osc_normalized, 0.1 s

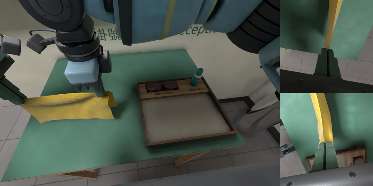R 436 73 158, 0 1 -100, 100 1 0, 2. L 438 281 158, 0 0 -100, -100 2 0, 2. Base. Head -7 53. Camera 226 -9 410, 60 -7 -80, -12 -99 0

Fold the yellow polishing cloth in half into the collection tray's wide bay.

[0.000, 0.000, 0.013, 0.000, 0.000, 0.000, 1.00, -0.002, 0.000, 0.016, 0.000, 0.000, 0.000, 0.98, 0.000, 0.000, 0.000, 0.000, 0.000]
